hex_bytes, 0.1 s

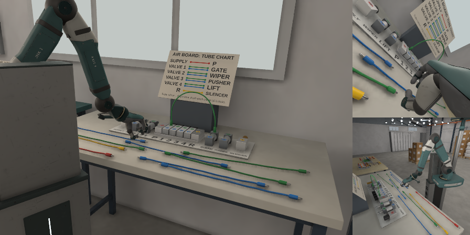R -141 432 1108, 32 95 1, 64 -22 74, 9, tips 18 30 107, 18 64 108, 6 43 74. Base. Camera 502, 1 29 96, 100 -4 0

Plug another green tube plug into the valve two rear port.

800800800800800800E738008008008008008008008008008C97FD79D
